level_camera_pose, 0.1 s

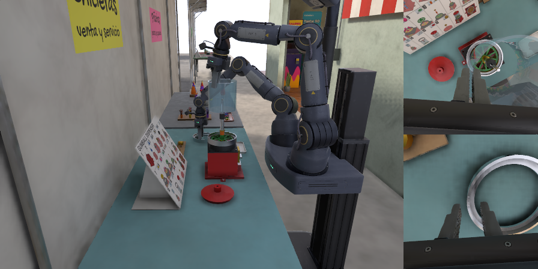R -17 596 1610, 0 100 0, 26 0 97, 29. L 52 203 1174, -17 98 13, 58 -1 82, 4. Base. Camera 641, -1 34 94, 100 2 0
R496649652500600500526500597029 L513551544483598513558499582004 B500500500

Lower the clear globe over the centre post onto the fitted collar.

L513562543483598514558498582000
